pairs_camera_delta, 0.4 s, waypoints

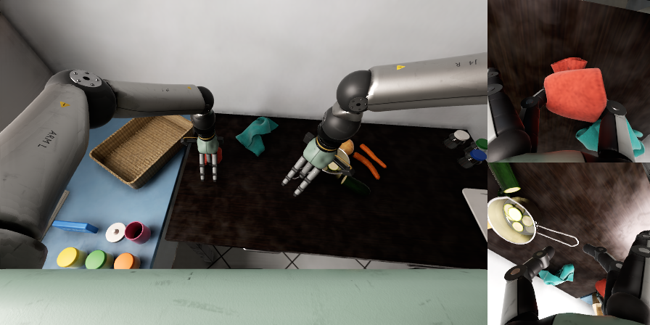R 210 17 667, 0 45 89, -72 63 -31, 45, tips 0 -32 145, 23 101 131, 0 31 146, -23 101 131. L -129 -18 863, 0 53 85, 3 -85 53, 17, tips 0 22 145, 23 -100 131, 0 -13 146, -23 -100 132. Base. Head 0 57. Camera 1525, 0 -54 -84

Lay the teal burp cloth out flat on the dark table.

R: position x=+0 y=+0 z=+0 grip=+1 thumb thumb_x=+0 thumb_y=+0 thumb_z=+0 index index_x=+0 index_y=+3 index_z=-3 middle middle_x=+0 middle_y=+0 middle_z=+0 ring ring_x=+0 ring_y=+3 ring_z=-3 | L: position x=-29 y=-58 z=-93 rotation rx=-0.2 ry=+0.0 rz=+0.0 grip=-1 thumb thumb_x=+0 thumb_y=+0 thumb_z=+0 index index_x=+0 index_y=+0 index_z=-1 middle middle_x=+0 middle_y=+1 middle_z=+0 ring ring_x=+0 ring_y=-1 ring_z=-1 | base forward=+0 left=+0 turn_left=+0.0
